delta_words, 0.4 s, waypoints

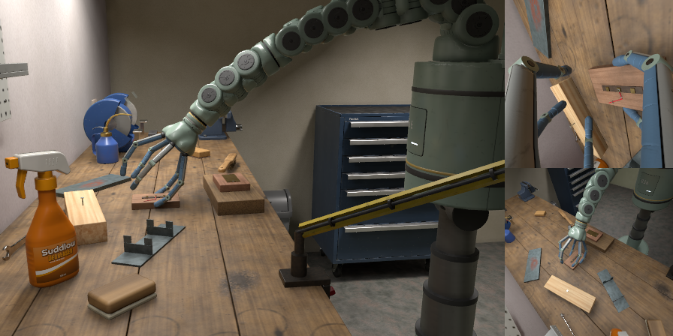R -286 319 1155, -67 73 -15, 43 21 -88, 104, tips 0 -56 191, 69 -22 191, 42 58 191, -28 39 191, -46 -15 191. Camera 375, 0 23 97, 100 -1 0

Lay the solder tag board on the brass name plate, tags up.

R right 1 up 15 close 4t500495500i476507499m486481499r493511500l488496500
